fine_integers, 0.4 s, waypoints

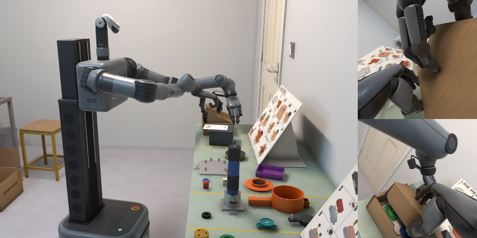R 596 129 103, 20 5 -98, 84 50 20, 62, tips 17 9 123, 27 89 124, 6 87 125, -13 40 67. L 717 149 54, 19 -11 -98, -31 94 -17, 36, tips 19 -20 123, 26 -73 125, 6 -73 125, -13 -40 67. Base. Camera 867 -1695 582, -23 93 -27, 97 24 0
59582,12913,10301,14842,25864,2110,6234,1669,900,12329,2741,8880,12428,560,8687,12485,-1309,4011,6698,71681,14910,5412,-4922,29216,-2149,3610,1856,-2031,12349,2589,-7294,12478,560,-7288,12472,-1312,-4044,6672,0,0,0

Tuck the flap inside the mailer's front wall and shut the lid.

58477,12649,9653,14982,26256,1494,4734,1569,1199,12329,2641,8080,12428,560,8387,12385,-1292,4068,6680,71691,14822,5316,-4958,29197,-2168,3505,1657,-2090,12349,2580,-7294,12476,560,-7294,12469,-1316,-4050,6714,-8,0,4
